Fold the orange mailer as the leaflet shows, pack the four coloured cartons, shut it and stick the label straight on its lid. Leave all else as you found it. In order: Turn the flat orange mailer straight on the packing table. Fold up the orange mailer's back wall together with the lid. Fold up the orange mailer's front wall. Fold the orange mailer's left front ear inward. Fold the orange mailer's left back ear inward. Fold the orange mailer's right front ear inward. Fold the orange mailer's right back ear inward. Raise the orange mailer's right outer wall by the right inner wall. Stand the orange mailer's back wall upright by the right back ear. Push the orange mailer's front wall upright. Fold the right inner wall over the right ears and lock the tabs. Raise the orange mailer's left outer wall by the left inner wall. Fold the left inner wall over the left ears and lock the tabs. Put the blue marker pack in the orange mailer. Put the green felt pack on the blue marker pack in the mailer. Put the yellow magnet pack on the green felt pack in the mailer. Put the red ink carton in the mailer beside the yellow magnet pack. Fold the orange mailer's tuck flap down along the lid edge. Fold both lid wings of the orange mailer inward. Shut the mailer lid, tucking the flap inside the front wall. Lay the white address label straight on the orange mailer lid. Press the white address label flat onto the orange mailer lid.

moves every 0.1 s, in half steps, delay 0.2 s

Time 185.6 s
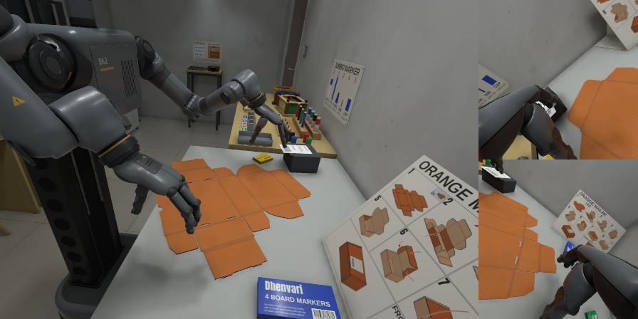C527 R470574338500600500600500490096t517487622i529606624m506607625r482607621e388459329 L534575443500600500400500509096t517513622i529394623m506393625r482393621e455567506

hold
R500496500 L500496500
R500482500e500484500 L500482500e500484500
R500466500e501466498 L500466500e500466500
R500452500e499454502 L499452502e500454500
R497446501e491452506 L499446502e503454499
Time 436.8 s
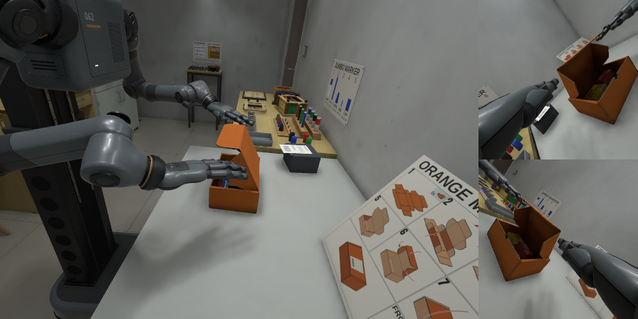C527 R487578358538591519581458541028t558603574i533643597m506653601r478644597e362552348 L498577459535591477424542549028t558397574i533357596m506347601r479359602e385554526

L500500500t516560537i497527523m500523518r506564514
Lt485584545i497529521m500536519r508593483
Lt443585533i498521513m500535513r506576456
Lt443562514i499513506r502536451
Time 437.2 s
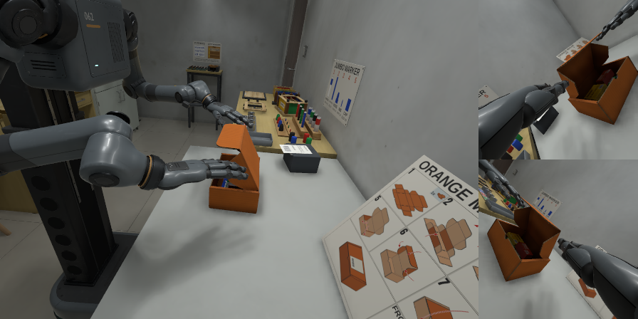C527 R487578358538591519581458541028t558603574i533643597m506653601r478644597e362552348 L498577459536591477424542549042t578422591i532369609m506358611r481384617e385554526

Lt466535500
Lt487515497
Lt494506498r500500497
Rt506497502i500498503m500499501 Lt495502499
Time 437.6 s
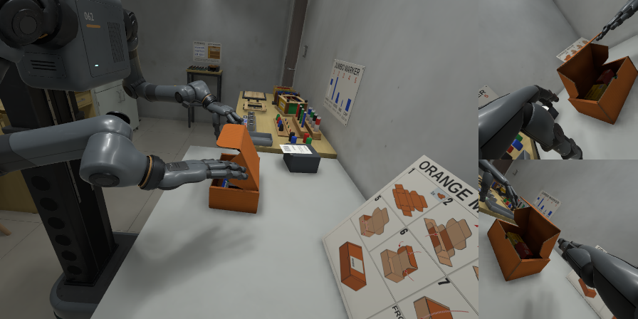C527 R487578358538591519581458541028t558603574i533643597m506653601r478644597e362552348 L498577459536591477424542549096t523507624i529392623m506392624r487460570e385554526

Rt520477514i499492508m500492508r500497503
Rt520448532i497477519m500479516r501487512
Rt494421545i496469522m500466520r502480517
Rt450409537i497476516m500465515r503476516
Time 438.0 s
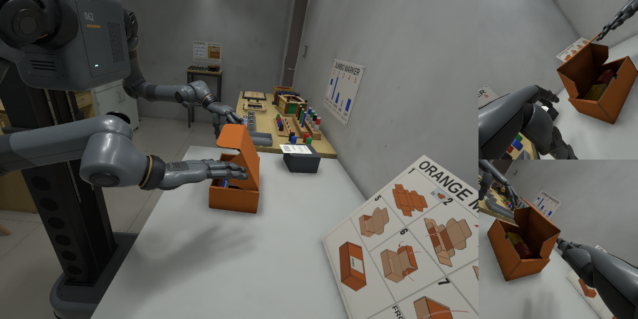C527 R487578358538591519581458541030t565598577i533640600m506651603r478643598e362552348 L498577459536591477424542549096t517513622i529393623m506393624r487460567e385554526

Rt441430519i498486508m500479507r502477512
Ri499493503m500488502r502482508
Rt485485497m500495501r501490504
Rt493500500i500497502m500495501r501495502 Lt500496501i500504501m500501500
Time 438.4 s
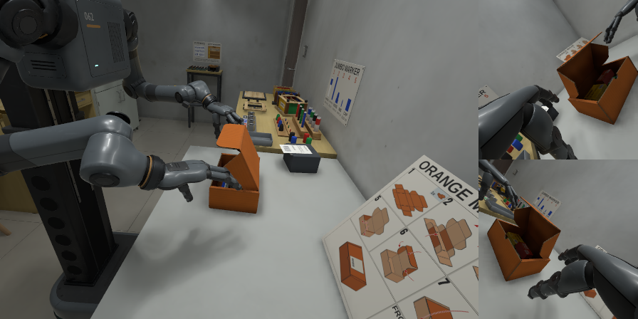C527 R487578358538591519581458541092t537503626i530611622m506612624r481617617e362552348 L498577459536591477424542549096t517513622i529393623m506393624r487460567e385554526

R509474511497508505500t496509501i499493502m500492501r501492500 L501486517502492504500t500491502i499512502m500507500
R522436524494518513500t496515501i499488502m500488500r501488500 L505468539506482509500t500486502i498517502m500512500
R531410533493526517500t499513500i499488501m500489500r501489500e563530518 L507458555509476511500t500487501i499514501m500512500
R534408532493530517500t500509499i499491499m500489499r501488500e581530515 L508456556509474511500i499511500m500512500
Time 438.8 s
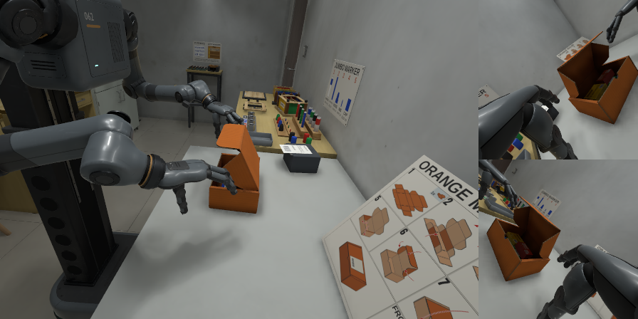C527 R487576358537591518582459539096t518493624i529605624m506605625r482605621e363553348 L498576460535591478423541548096t517510623i529398624m506395624r487460567e385554526

R531410533493530517500t500510500i499492499m500488500r501488500e597524506 L505468539506482509500t500496500i499510500m500512500
R531414533493528517500t500507500i499490500m500488500r501488500 L502486516i499510499m500512500
R527430542496526514500t500508500i499488500m500488500r501489500 L501498503502498501500t499498498i499511500m500512500
R522458553498520511500i500499500m500501500r500497500 Lt499492499i499512500m500512500
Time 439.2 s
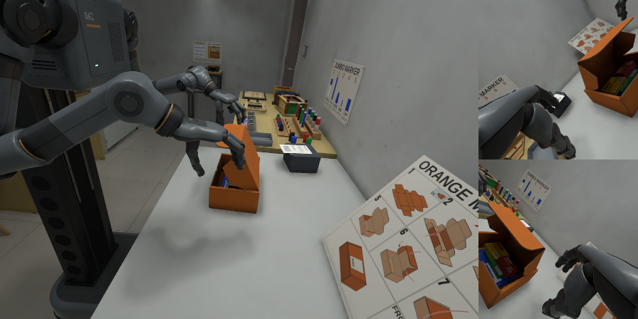C527 R494557365527596507593472524066t517507624i528590625m506590624r484589621e380558351 L499568471531594488413533537066t517496626i527415625m506411624r487460567e386554525

R517480564499516509500t500498500i500500499m500501500r500499500 Lt500489500i500505500m500512500
R516492570499514509500t500501500i500497500m500497500r500498500 Lt500489500i500505500m500505500
R514498574500514507500t500502500i500496500m500496500 Lt500489500m500505500
R515500575500514507500t499500500i500499500m500499500r500499500 Lt500489500
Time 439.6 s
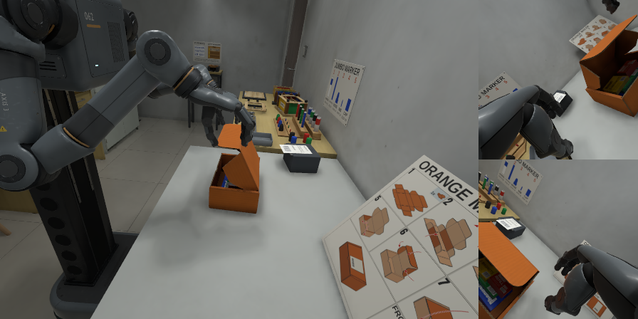C527 R498547376519598501598481509053t517514624i527583625m506584625r484581621e399560352 L499568471530595489412532536046t517490624i526428625m506426625r487460567e387554525

R514500574501512506500t499500500i500499500m500499500r500499500 Lt500498500i500503500m500504500r500500499
R515500572501512506500t500504500i500497500m500498500 Lt501500500i500500499m500501500r500501500
R511504567501510506500t500499500i500499500m500499500 Lt500500499i500500499
R509508559499506504500t501500500m500499500 Lt500496500i500499500
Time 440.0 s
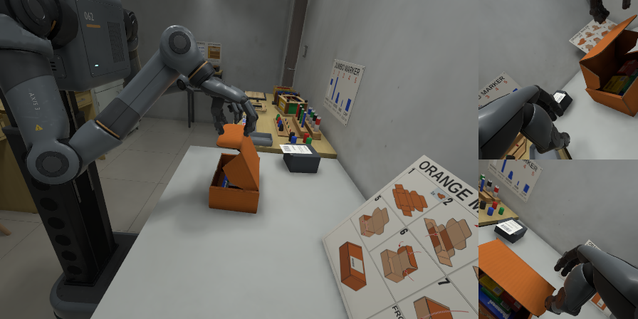C527 R501546392514599499599486499050t517514624i527580625m506581625r485579621e410560359 L499568471530595489412532536031t517478624i526431625m506431625r487460567e387554525

R508514553t500499500i500501500
R507516548i500499500e513498509 Lr500499500
R502514533i500499500e508496498
R501506513e503498495
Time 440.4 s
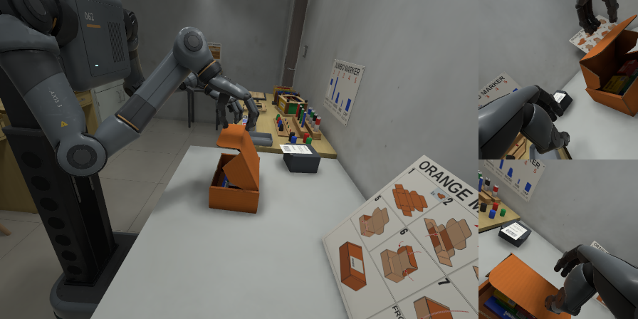C527 R503549406510599498599490493048t517515624i526579625m506579625r485579621e418559367 L499568471530595489412532536029t517477624i526430625m506431625r487460567e386554525

hold
hold
hold
hold
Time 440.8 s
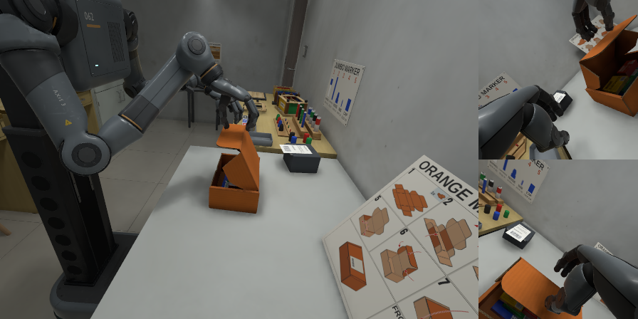C527 R504550409510599498599489493047t517515624i526578625m506579625r485579621e419558366 L499568471530595489412532536029t517476624i526430625m506431625r487459567e386554525

R501516498502504501500
R503530499503506502500
R503536499504504505500
R504534501503502507500
R507536500501500510500
